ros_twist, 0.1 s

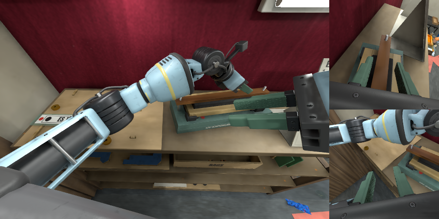R 389 -89 257, 28 77 -58, 94 -34 -1, 37. L 643 -197 150, 31 -79 -54, -93 -36 -1, 44. Base. Camera 212 16 427, 67 14 -73, 20 -98 0

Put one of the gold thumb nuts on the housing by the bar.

right_twist: {linear: {x: 0.049, y: 0.006, z: -0.028}, angular: {x: -0.19, y: 0.05, z: -0.09}}
right_gripper: {position: 0.045}
left_twist: {linear: {x: -0.043, y: 0.109, z: 0.122}, angular: {x: 0.00, y: 0.00, z: 0.08}}
left_gripper: {position: 0.044}
cmd_vel: {linear: {x: 0.000, y: 0.000}, angular: {z: 0.00}}
